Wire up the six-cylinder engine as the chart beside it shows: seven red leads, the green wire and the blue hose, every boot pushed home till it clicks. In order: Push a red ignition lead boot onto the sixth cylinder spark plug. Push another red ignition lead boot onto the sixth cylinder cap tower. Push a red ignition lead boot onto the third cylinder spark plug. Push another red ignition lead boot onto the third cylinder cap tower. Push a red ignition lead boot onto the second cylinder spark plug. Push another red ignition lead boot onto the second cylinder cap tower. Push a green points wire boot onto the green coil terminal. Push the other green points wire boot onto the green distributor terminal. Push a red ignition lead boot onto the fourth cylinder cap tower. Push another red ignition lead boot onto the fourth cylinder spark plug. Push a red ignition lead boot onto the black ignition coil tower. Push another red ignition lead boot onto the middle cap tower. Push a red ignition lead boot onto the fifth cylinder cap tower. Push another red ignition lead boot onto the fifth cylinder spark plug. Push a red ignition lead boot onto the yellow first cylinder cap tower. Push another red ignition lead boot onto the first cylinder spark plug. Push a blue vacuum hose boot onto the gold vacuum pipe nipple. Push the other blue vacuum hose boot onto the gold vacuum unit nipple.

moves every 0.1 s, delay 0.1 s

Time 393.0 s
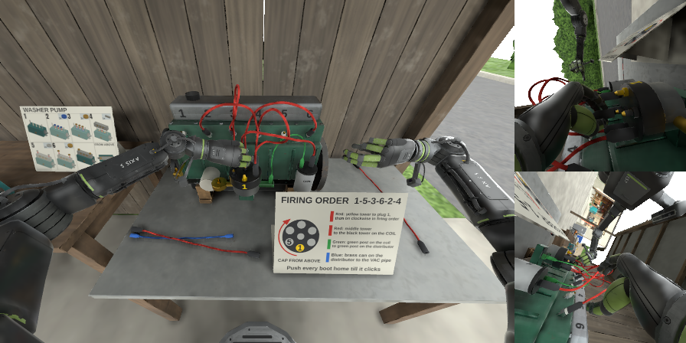C541 R572574356426515566433487427068t515505625i524588625m506589625r490540566l479539560e618579271 L489589368549554568415514551012t513468624i524441626m506440625r490457556l478458551e395568295 E500541

hold
L497498497499499500500
L496497496
L496499497
L498502498
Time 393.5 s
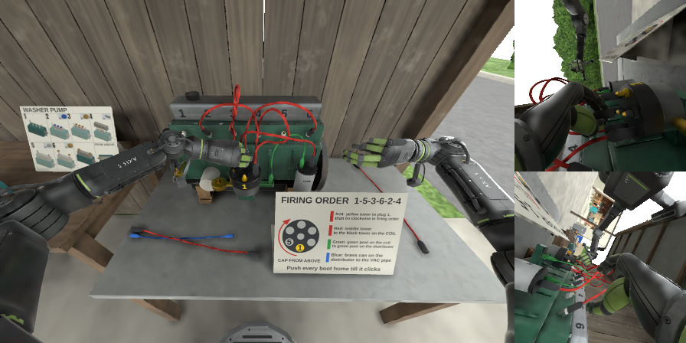C541 R572574356426515566433487427068t515505625i524588625m506589625r490540566l479539560e618579271 L488589367549555568414515550012t513468624i524441626m506440625r490457556l478458551e394567294 E500541

L499503499
L500503499
L500503499
L499503499
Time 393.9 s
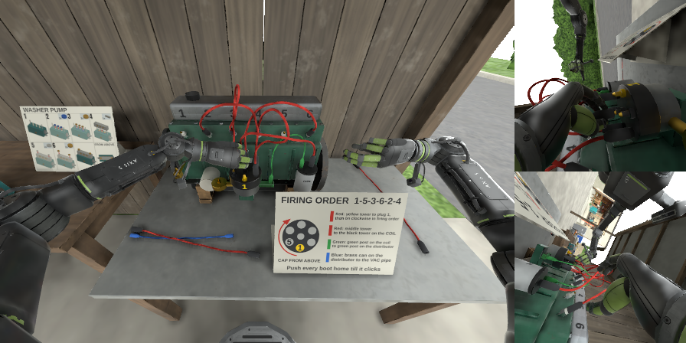C541 R572574356426515566433487427068t515505625i524588625m506589625r490540566l479539560e618579271 L488590367549555568414515550012t513468624i524441626m506440625r490457556l478458551e394568294 E500541

L499503499
L499503499
L499503499
L499503499
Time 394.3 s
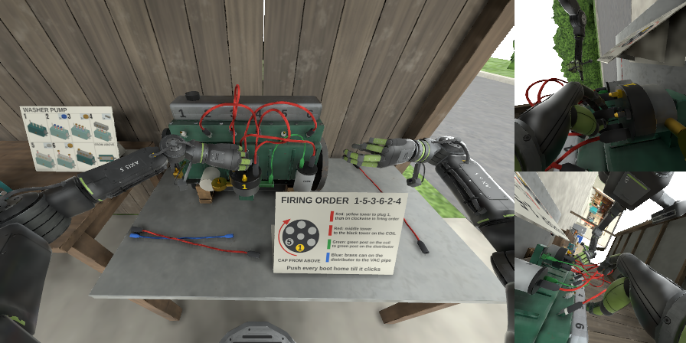C541 R572574356426515566433487427068t515505625i524588625m506589625r490540566l479539560e618579271 L488592367549555568415515550012t513468624i524441626m506440625r490457556l478458551e394569294 E500541

L499503499
L499499499
hold
hold
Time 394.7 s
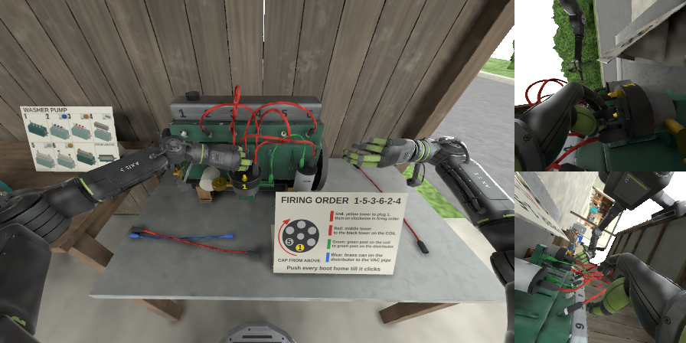C541 R572574356426515566433487427068t515505625i524588625m506589625r490540566l479539560e618579272 L487593367549555568414515550012t513468624i524441626m506440625r490457556l478458551e394569294 E500541

hold
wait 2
L500500499498499499500
L500502499497499499500t506463483i496520492m500517491
L501503499497499499500t506462482i495520491m499518490
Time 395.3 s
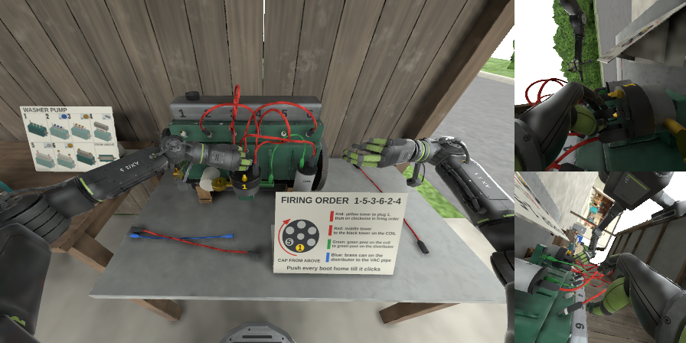C541 R572574356426515566433487427068t515505625i524588625m506589625r490540566l479539560e618579271 L488593367549555567414516549012t513468624i524441626m506440625r490457556l478458551e394569294 E500541

L501505499497499500500i494520491
L500507499497499500500t507461481i495520491m499519490
L501507500m505518491
L502508500
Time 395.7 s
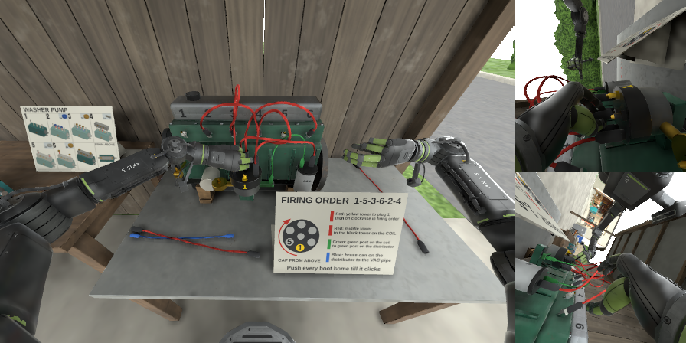C541 R572574356426515566433487427068t515505625i524588625m506589625r490540566l479539560e618579272 L488594367548558566414518547012t510468624i518441626m499441625r490457556l478458551e395569294 E500541

L501510499
L500512500
L499514500
L499515500
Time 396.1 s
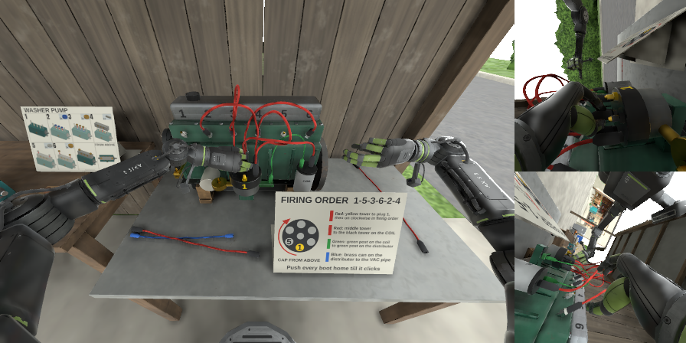C541 R572574356426515566433487427068t515505625i524588625m506589625r490540566l479539560e618580273 L488595367548557566414518547011t507467624i520443625m510440626r490457556l478458551e395570295 E500541

L499515501
L499514501
L499513501
L499508501
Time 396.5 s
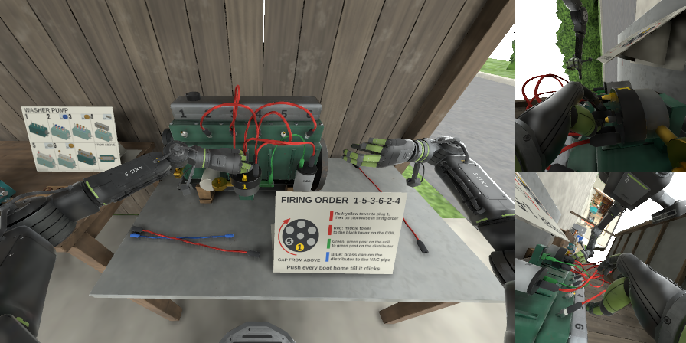C541 R572574356426515566433487427068t515505625i524588625m506589625r490540566l479539560e618580273 L488597368549557566414519547011t505467623i520443625m510439626r490457556l478458551e395572295 E500541

L499503501
L499500501
L499498501
hold
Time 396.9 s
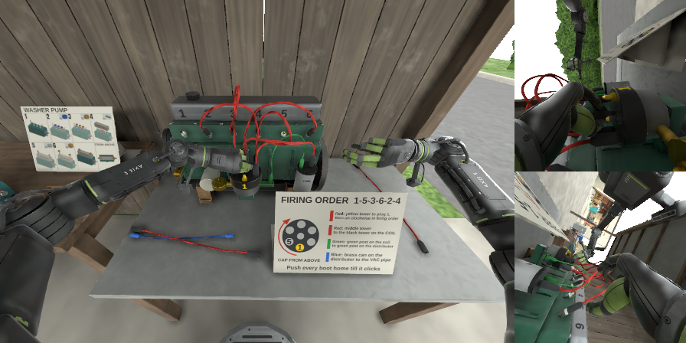C541 R572574356426515566433487427068t515505625i524588625m506589625r490540566l479539560e618580272 L488596367548558565414519547011t506467624i520443625m510439626r490457556l478458551e395570294 E500541

hold
hold
hold
L499498500t511466486i500518493m495516492
L498498500t509489497i501500499m497501497r500501502l500500502
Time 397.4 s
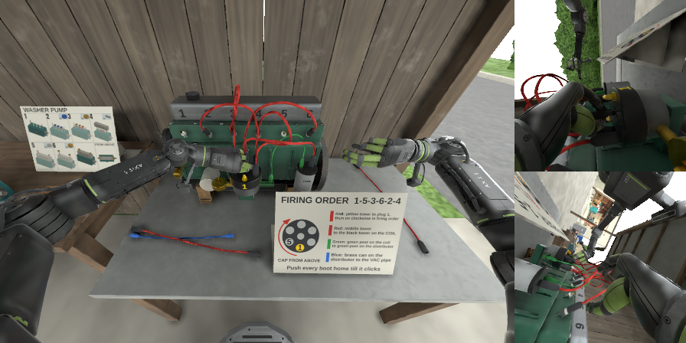C541 R572574356426515566433487427068t515505625i524588625m506589625r490540566l479539560e618579272 L488596367548559565414518547011t507467624i520443625m510439626r490457556l478458551e395570294 E500541

L498498499t508517501i502480501m499481499r500502507l501503505
L498497497t506528500i502474500m500476499r500502509l501503507
L494490489t505531500i501472499m500473499l501502507
L489482480t501522500i501485499m499472500r500500504
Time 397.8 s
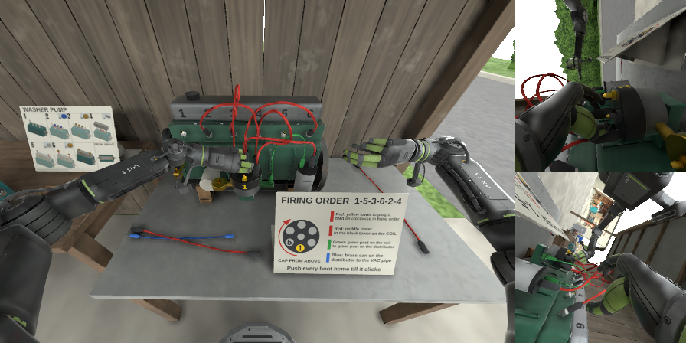C541 R572574356426515566433487427068t515505625i524588625m506589625r490540566l479539560e618579271 L487595366548558566414518547039t515479624i524421626m507430624r490460564l479461557e394570293 E500541

L482476473t499519499i500492499m499479499
R500499498 L478472468t499505499i500499500m499497500
R502497495499500499500 L476472465t499498500m500506501
R503495489498500497500 L476473464500501500500t500495500
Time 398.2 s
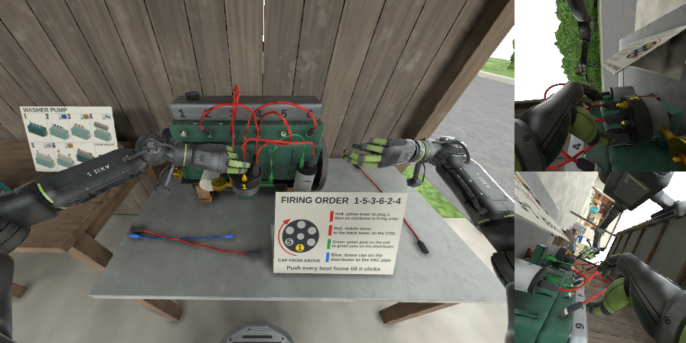C541 R572574355426515566433487427068t515505625i524588625m506589625r490540566l479539560e618579271 L479585355548558566413518547076t515499624i524411625m506406624r490460566l479461560e385564286 E500541

R497489475496501492500 L477475464503504502500t500496501
R488484463495501489500 L477475465505508503500m500502500
R479481458494501488500 L476476468506510503500m500501500
R471482460494501489500 L475477472506510503500
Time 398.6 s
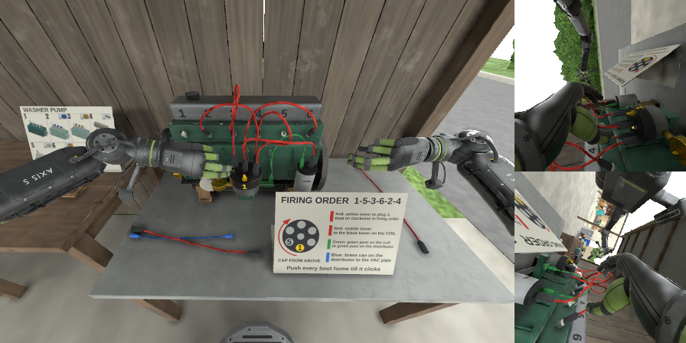C541 R570569344430528565430491429068t515505625i524588625m506589625r490540566l479539560e624575263 L469574340551556565417513554069t515495625i524411625m506411625r490460566l479461560e375559273 E500541

R467482463495501490500 L474477474506509503500
R466482464496501491500 L475477475506508503500
R468482466497502492500 L477478474505506502500
R473483469497502493500 L479479474504505501500
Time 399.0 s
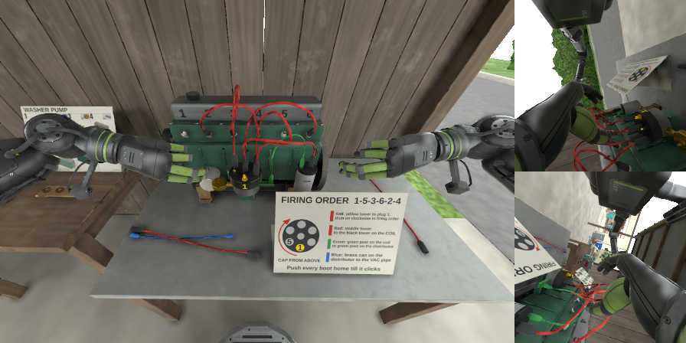C541 R556562329437543565427496431068t515505625i524588625m506589625r490540566l479539560e630566253 L459564329556552564423504564068t515495625i524411625m506412625r490460566l479461560e370556262 E500541

R480486475497502495500 L483482478503503501500
R486490482498502496500 L488487483502502500500
R493495491 L494493491
R498498497
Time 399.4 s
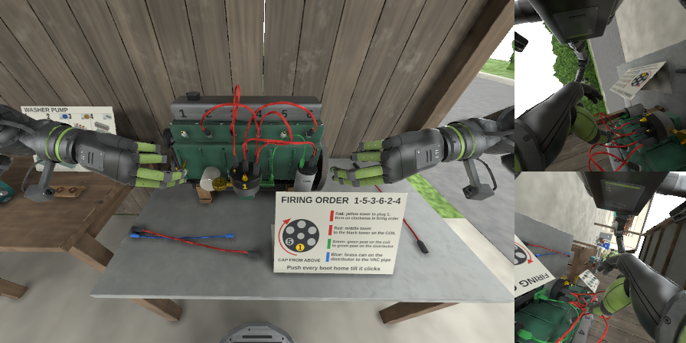C541 R548558320443550565425500434068t515505625i524588625m506589625r490540566l479539560e631562252 L452558321559550564426501567068t515495625i524411625m506412625r490460566l479461560e367554252 E500541

hold
hold
hold
hold
B497503500
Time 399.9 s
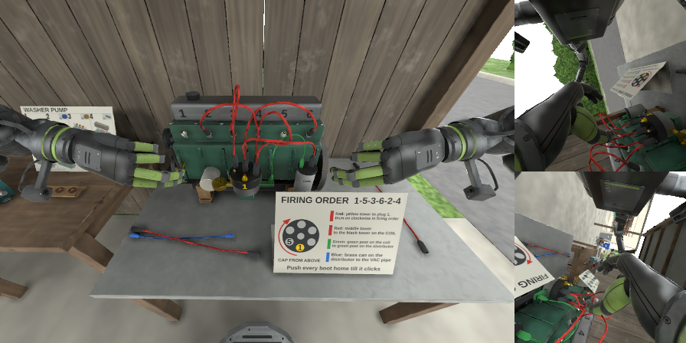C541 R548558319443550565425499434068t515505625i524588625m506589625r490540566l479539560e631561251 L452558320559550564426501567068t515495625i524411625m506412625r490460566l479461560e367554251 E500541

B488512498
L499499498501500500500 B478523497
B473529496
B475526497
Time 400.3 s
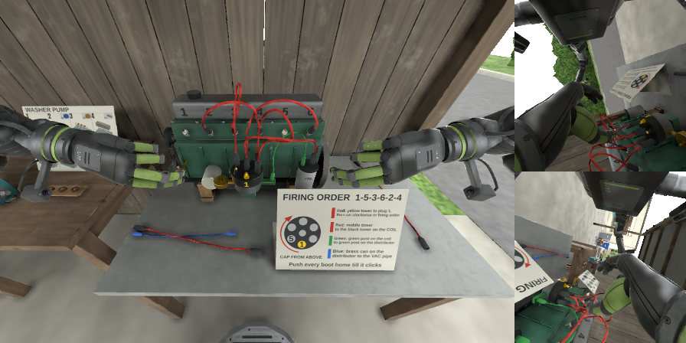C541 R547558319442550565425499434068t515505625i524588625m506589625r490540566l479539560e629561249 L452558320558551563426501568068t515495625i524411625m506412625r490460566l479461560e364554249 E500541

B484516498
hold
hold
hold
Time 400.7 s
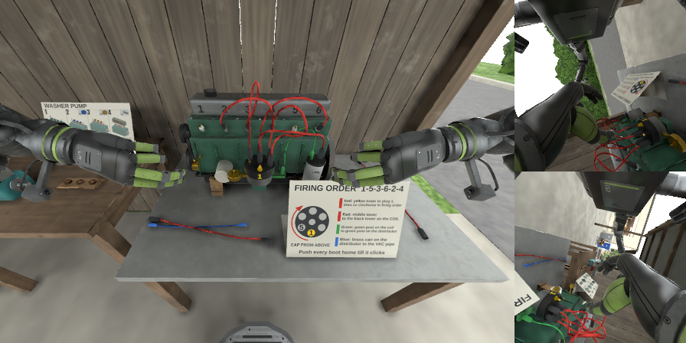C541 R549557320443550565425501434068t515505625i524588625m506589625r490540566l479539560e634562254 L453558321559549564426501567068t515495625i524411625m506412625r490460566l479461560e370554254 E500541

hold
hold
hold
R498498498
